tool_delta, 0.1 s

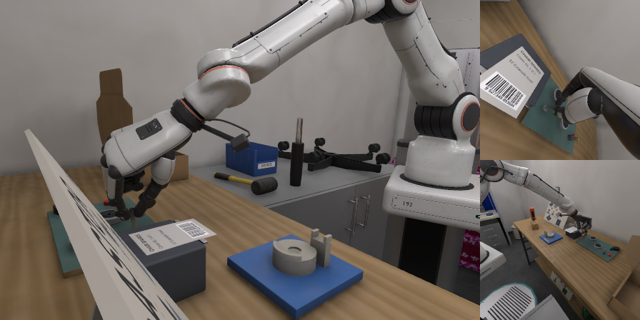R -193 214 530, -26 90 35, -82 -1 -57, 0, tips 21 57 176, 23 81 178, 9 63 91, -14 59 81, -31 59 73. Base. Camera 291, 1 21 98, 100 -3 0

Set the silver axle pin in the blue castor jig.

R489498470494496497500t501510497i502490497m500501498r500501499l500500499 B500500500
